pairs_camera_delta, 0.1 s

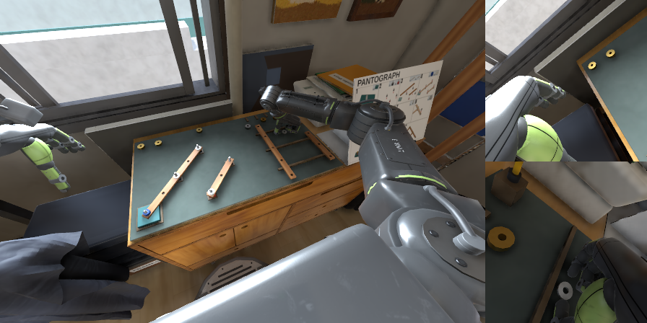R 189 -129 728, -1 63 78, 93 -28 23, 19, tips 17 23 106, 17 71 107, 7 43 74, -10 40 66, -22 39 60. L -385 8 363, 0 63 78, 36 72 -59, 96, tips 15 12 123, 21 -106 124, 4 -106 125, -13 -107 122, -28 -104 102. Base. Head -21 51. Camera 494, 0 -63 -78

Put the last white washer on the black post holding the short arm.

R: position x=+0 y=+0 z=+0 grip=-1 thumb thumb_x=+0 thumb_y=+2 thumb_z=+0 index index_x=+0 index_y=-2 index_z=+0 middle middle_x=+0 middle_y=+0 middle_z=+0 ring ring_x=+0 ring_y=+0 ring_z=+0 little little_x=+0 little_y=+0 little_z=+0 | L: position x=+0 y=+0 z=+0 | base forward=+0 left=+0 turn_left=+0.0 | head pan=+0.1 tilt=+0.0
